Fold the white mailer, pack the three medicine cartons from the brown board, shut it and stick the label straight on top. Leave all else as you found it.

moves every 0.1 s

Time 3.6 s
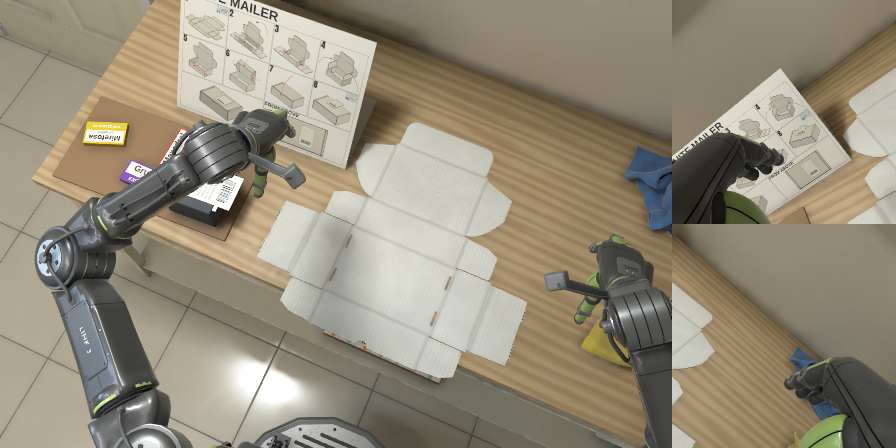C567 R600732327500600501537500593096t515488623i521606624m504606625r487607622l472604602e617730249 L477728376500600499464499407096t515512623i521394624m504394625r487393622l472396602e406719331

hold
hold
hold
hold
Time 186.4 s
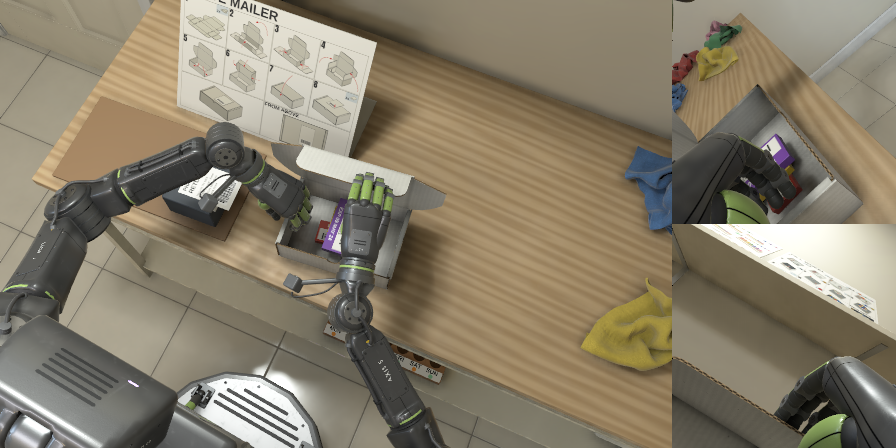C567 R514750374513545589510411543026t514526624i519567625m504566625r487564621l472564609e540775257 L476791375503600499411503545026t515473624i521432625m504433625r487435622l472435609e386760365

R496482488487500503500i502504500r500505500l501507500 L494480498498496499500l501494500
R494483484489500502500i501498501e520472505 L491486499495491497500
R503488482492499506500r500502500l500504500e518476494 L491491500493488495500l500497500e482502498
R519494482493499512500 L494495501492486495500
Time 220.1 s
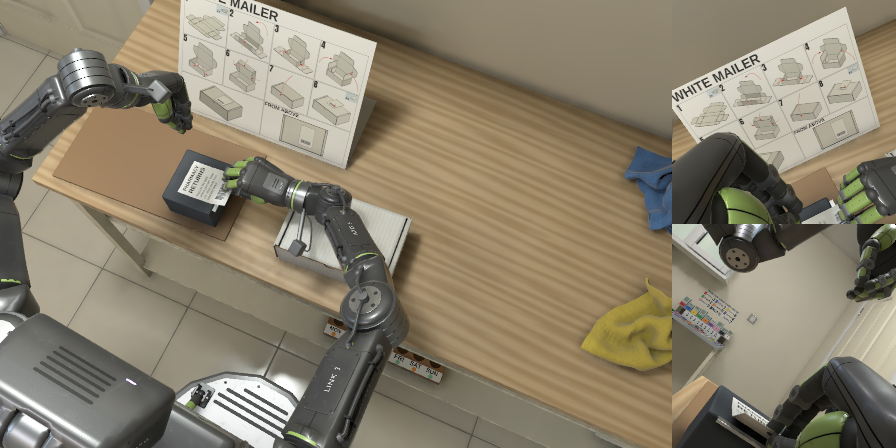C567 R448785392428564528440423523000t515542624i522553625m504553625r488549621l472550609e517738313 L436737397518595475466483408000t515459624i521449626m504451625r488449622l472447609e359731369

R494471500504500510500r499500500 Lt501497499
R490467502504500511500
R485467504504500511500
R487475504503500509500
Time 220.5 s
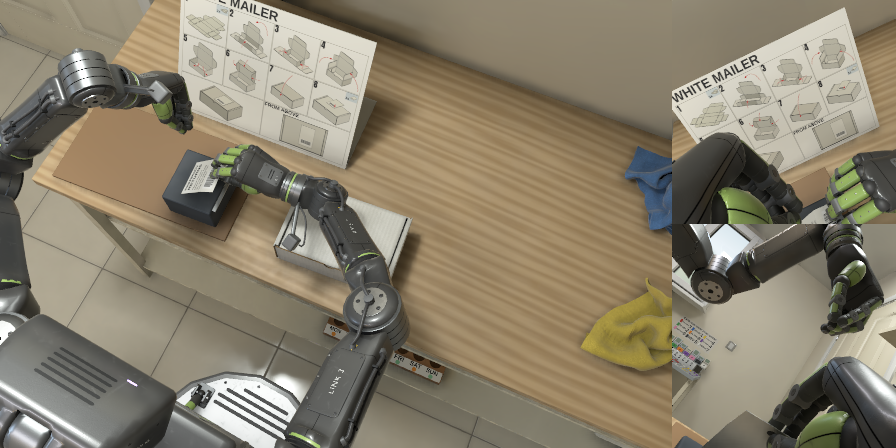C567 R444771393419550531453414518000t515542624i522553625m504554625r487549621l472550609e517738313 L436736397518595475465483408000t515458623i521449626m504451625r488449622l472447609e359731369

R494487501 Lt500498499
Rt502511496m500495498r501500500
hold
hold
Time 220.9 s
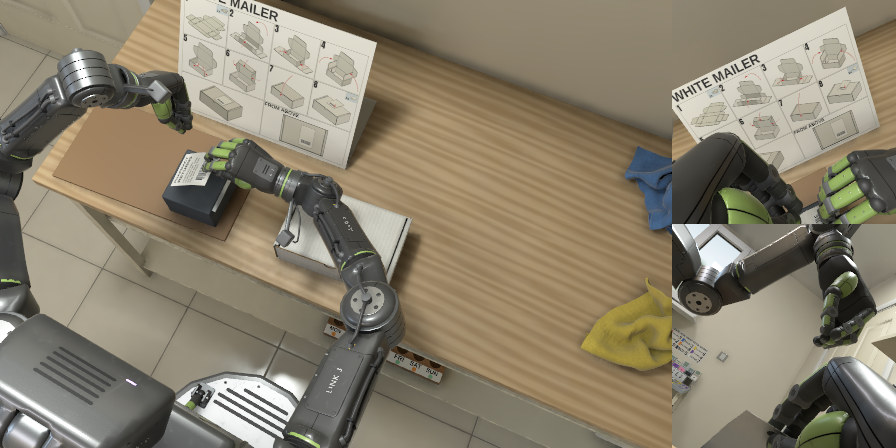C567 R442768394417547531456412517000t515542624i522553625m504554625r488549621l472550609e517738313 L436737397518595475466483408000t515459623i521449626m504451625r488449622l472447609e359731369

R521496495
R543492491
R552490489
R550491487
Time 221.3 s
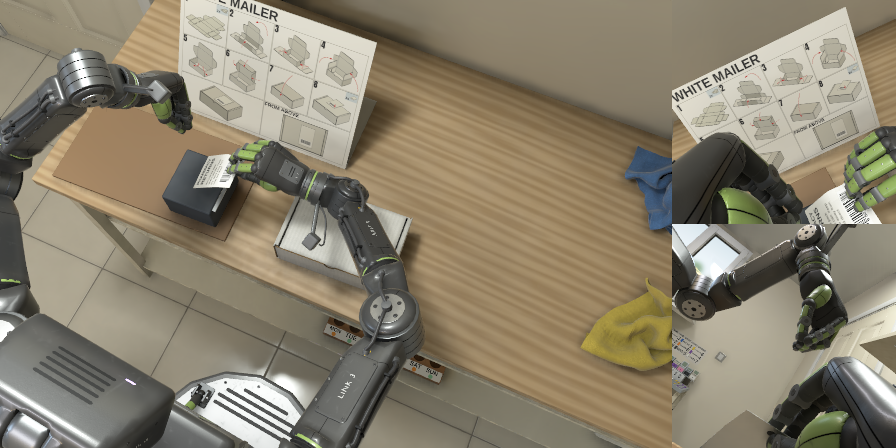C567 R457765391418547532456412517000t515542624i522553625m504553625r488549621l472550609e525736309 L436737397518595475466483408000t515459623i521449626m504451625r488449622l472447609e359731369

R542494487500503500500e525492482
R533497487501508501500e527494479
R523498488501513501500 Lt501497500
R517500488501516501500
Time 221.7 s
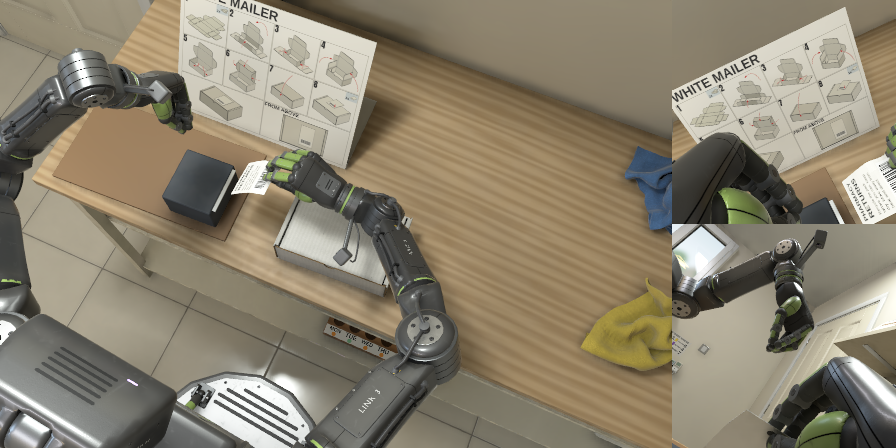C567 R473764387422546541459411521000t515542624i522553625m504553625r488549621l472550609e538733299 L436737397518595475466483408000t515459623i521449626m504451625r488449622l472447609e359731369

R514500488501517501500
R513500488501518501500
R512501488502518501500
R511501488502517501500
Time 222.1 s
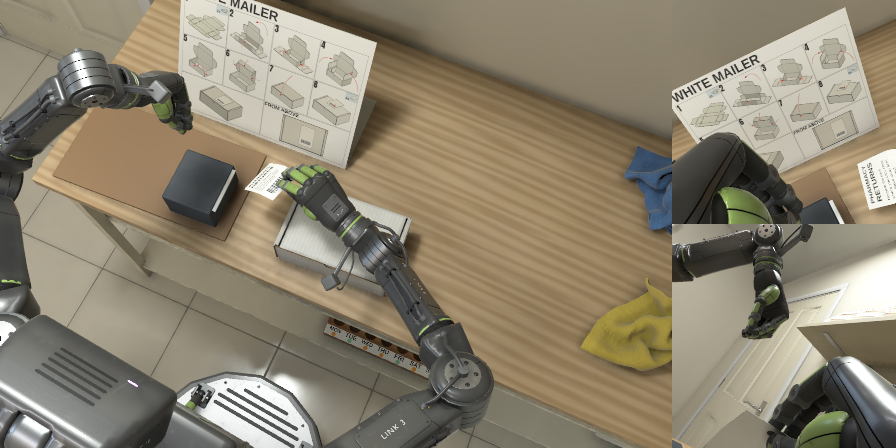C567 R479764383435544562467410530000t515542624i522553625m504553625r488549621l472550609e548740284 L436736397518595475466483408000t515458624i521449626m504451625r488449622l472447609e359731369

R511501488501517501500 Lt500498499
R510501488501518501500
R509502488502518500500
R508502488502517500500e484551466 L502500498500501500500
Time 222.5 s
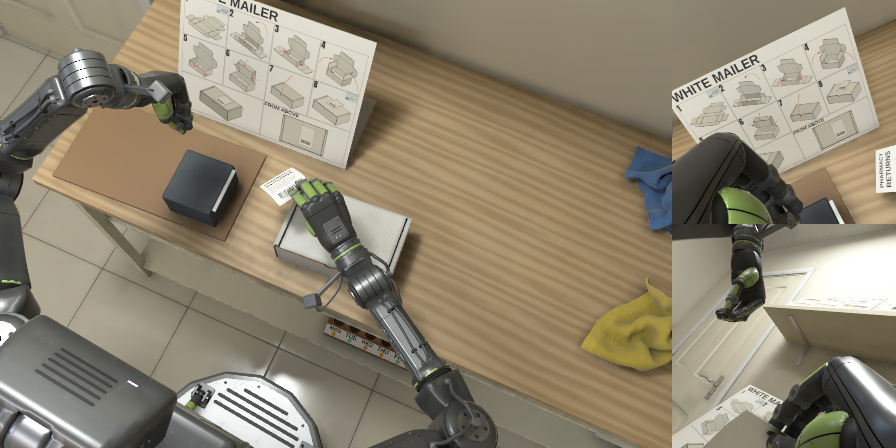C567 R485766379454543578478410536000t515542624i522553625m504553625r488549621l472550609e549757268 L436737397518595475466483408000t515459624i521449626m504451625r488449622l472447609e359731369

R507501490502514500500i498491496e478547472 L509506496501504500500
R506500492502511500500e476540478 L517512494502506500500
R506500493502510500500e478532483 L521515493502508500500
R505500493502510501500e486519487 L525517492502509500500
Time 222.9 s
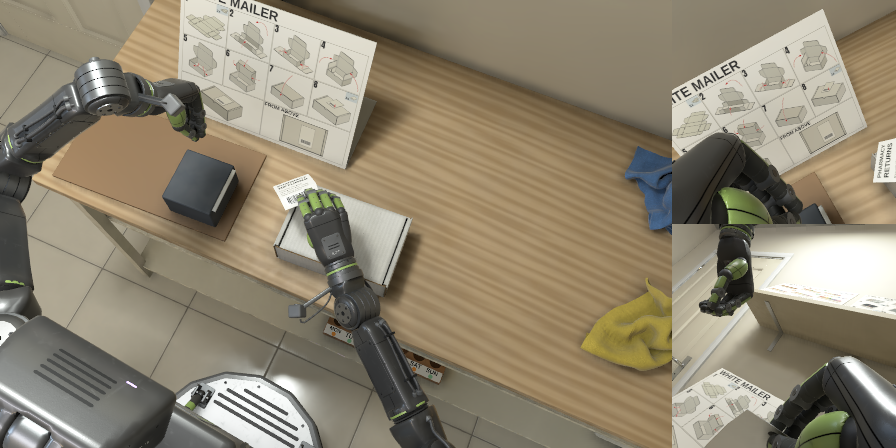C567 R489767375469541586485409538000t515542624i520553625m504553625r488549621l472550609e540775257 L442741395516596476458484411000t515459624i521449626m504451625r488449622l472447609e362734370

R507501490501514501500 L532523491503511500500
R509502488501517500500 L538528488504514501500
R511505488501518500500 L540529487505515501500
R510504488501518500500 L541529487505515500500
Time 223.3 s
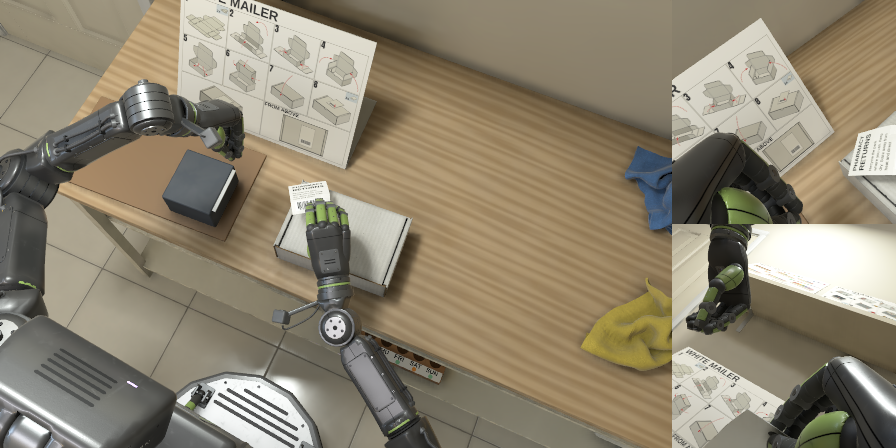C567 R494768371489540591496408539000t515542624i520553625m504553625r488549621l472550609e540776253 L458753391510597478441488420000t515459624i521449626m504451625r488449622l472447609e372740371

R509503488501518500500 L540530488504515500500
R508503489501518501500 L540530488504515500500
R508503489502518501500 L540529487504515500500
R508502489502518500500 L540529487504515500500
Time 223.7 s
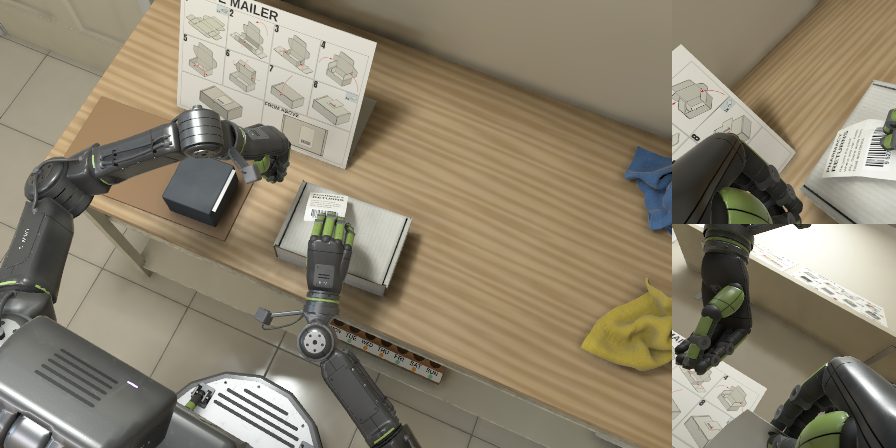C567 R499770366514538591507408538000t515542624i520553625m504553625r488549621l472550609e535781251 L476767386504598482424492436000t515459624i521449626m504451625r488449622l472447609e384746370

R509503489501518500500 L540530488505515500500
R508502491501516501500 L534526489504513500500
R504500495501509500500 L518513493502507500500
R500500498 L504502498
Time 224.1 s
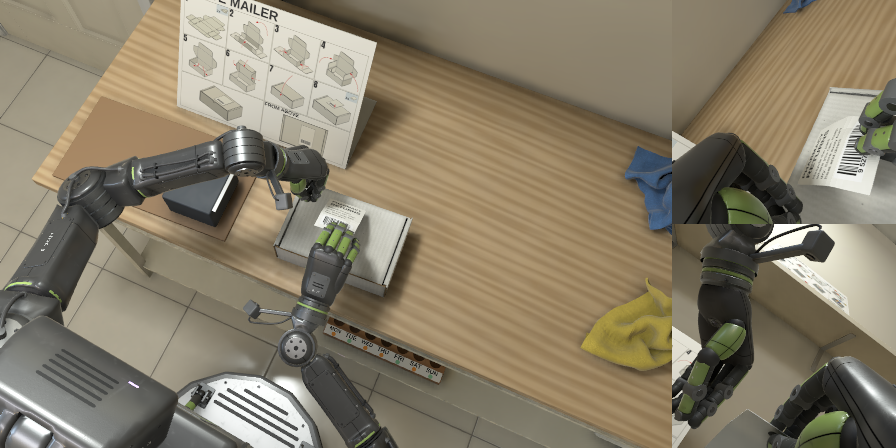C567 R503771363533538587516407534000t515542624i520553625m504553625r488549621l472550609e528787251 L489778382501599486413494450000t515459624i521449626m504451625r488449622l472447609e395750368

hold
R499499499500500500500
hold
hold
R499499500 L499499500
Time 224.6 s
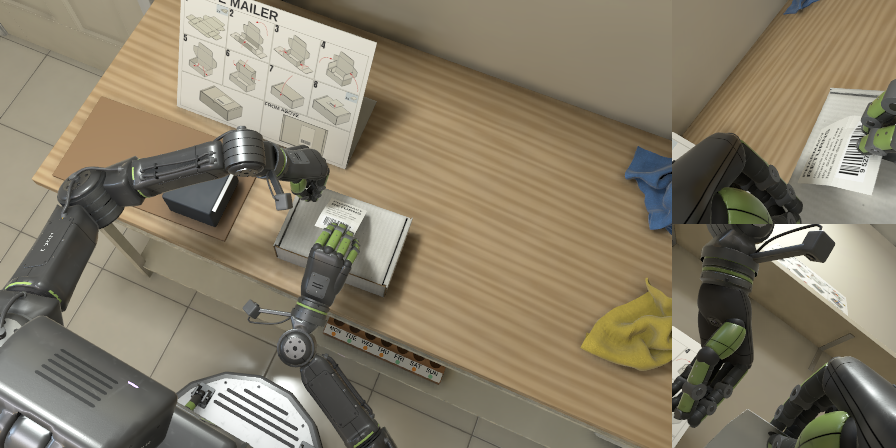C567 R503772362534537586516407534000t515542624i520553625m504553625r488549621l472550609e528787250 L490778382501599487413494450000t515459624i521449626m504451625r488449622l472447609e395750368

hold
Rt502510497i500491497m501494497
R499498500
hold
hold
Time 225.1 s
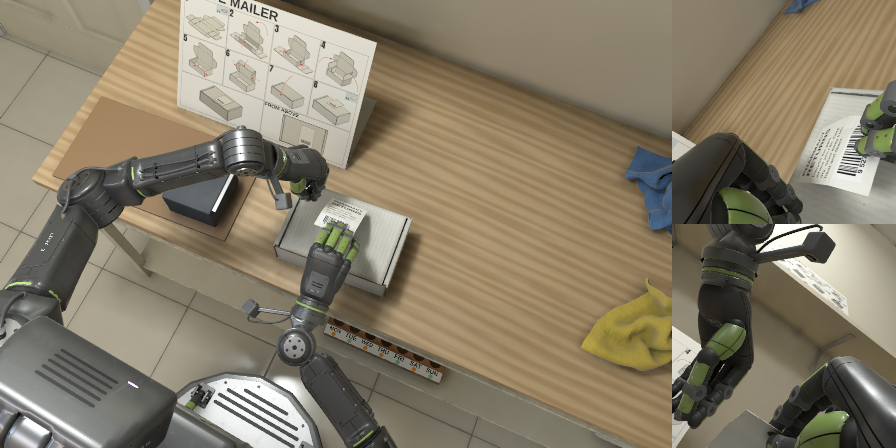C567 R503771363534537586516407534000t515542624i521553625m504553625r488549621l472550609e527787251 L489778383501599487413494450000t515459624i521449626m504451625r488449622l472447609e395750368

R502505499 L511501497
R505513498499501499500 L526503494
R505516497 L534506491e530496495
R501515495500500499500 L533509489
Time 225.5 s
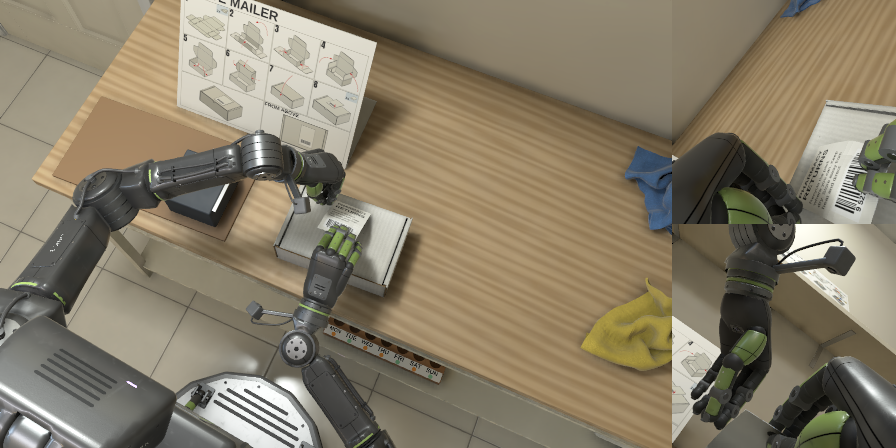C567 R504776362535538586515407535000t515542624i521553625m504553625r488549621l472550609e527787249 L499780381501599486413494451000t515459624i521449626m504451625r488449622l472447609e403750367

R497515493 L525512490
R496515492 L514515491
R496514493 L506515494
R496513495 L501513497
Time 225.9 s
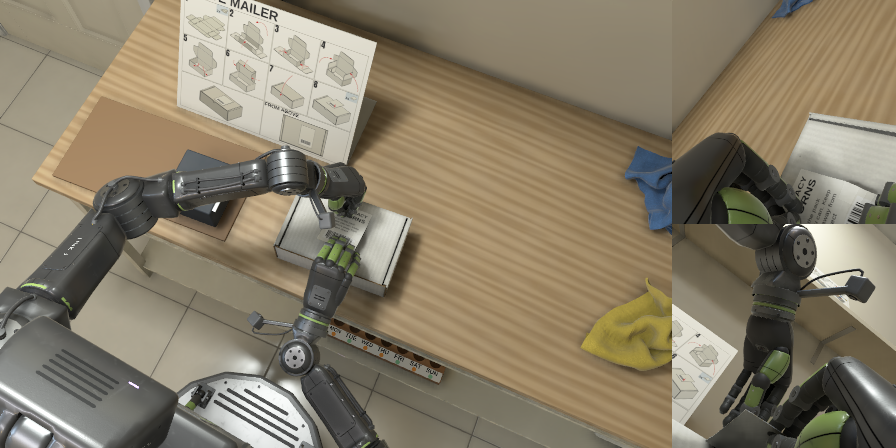C567 R504783359535537586515407535000t515542624i521553625m504553625r488549621l472550609e526788246 L507786377501599487413494451000t515459624i521449626m504451625r488449622l472447609e410752364

R498508497 L499513499
L499513500
R499500499 L499508500
hold
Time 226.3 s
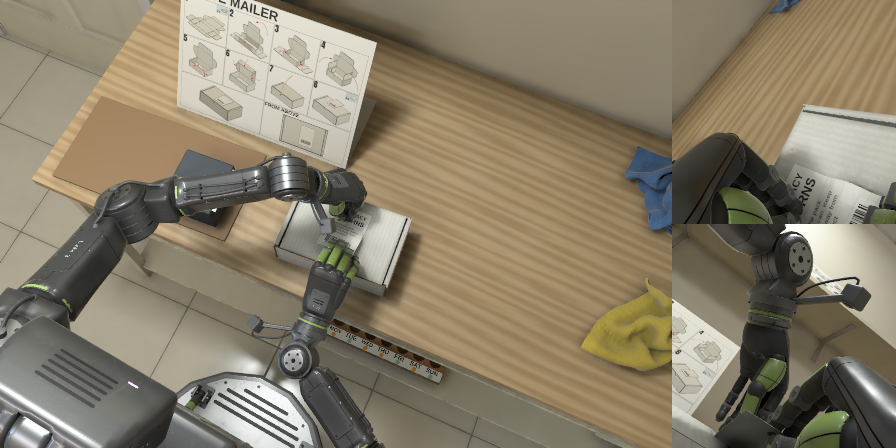C567 R503785359535537586515407534000t515542624i521552625m504553625r488549621l472550609e526788245 L507791377501599487413495450000t515459624i521449626m504452624r488449622l472447609e410754363

hold
hold
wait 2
R498498500t502511496i499491496m500496498
hold
